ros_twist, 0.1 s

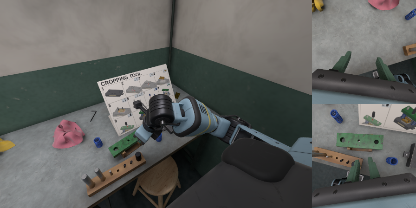R 460 -155 126, 37 18 -91, 44 -90 0, 22. L 461 329 146, 42 -20 -89, -44 -90 0, 68. Base. Head -32 39. Camera 177 -45 545, 66 -41 -63, -53 -85 0

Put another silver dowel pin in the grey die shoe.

right_twist: {linear: {x: -0.041, y: 0.282, z: 0.029}, angular: {x: 0.00, y: -0.03, z: 0.66}}
right_gripper: {position: 0.022}
left_twist: {linear: {x: 0.000, y: 0.000, z: 0.000}, angular: {x: 0.00, y: 0.00, z: 0.00}}
left_gripper: {position: 0.068}
cmd_vel: {linear: {x: 0.000, y: 0.000}, angular: {z: 0.00}}
head: {pan: 0.00, tilt: 0.00}
